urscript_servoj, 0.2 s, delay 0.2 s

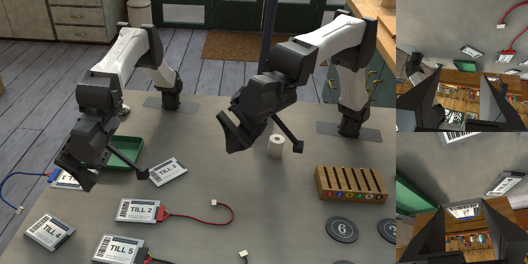R joints 2 44 53 79 122 84, 525 -342 80, 6 -53 -84, 99 12 0, 69. L joints 34 31 61 72 50 -63, 388 -17 155, -18 -65 -74, 97 -24 -2, 73. Camera 1034 53 687, -76 -20 -62, -25 97 0
servoj([0.0275, 0.7716, 0.9330, 1.3829, 2.1365, 1.4641]) # right
rq_move(21) # right
servoj([0.5962, 0.5485, 1.0569, 1.2530, 0.8802, -1.1058]) # left
rq_move(8) # left

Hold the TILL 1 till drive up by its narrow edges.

servoj([0.0165, 0.8878, 0.9350, 1.3454, 2.1387, 1.5945]) # right
rq_move(55) # right
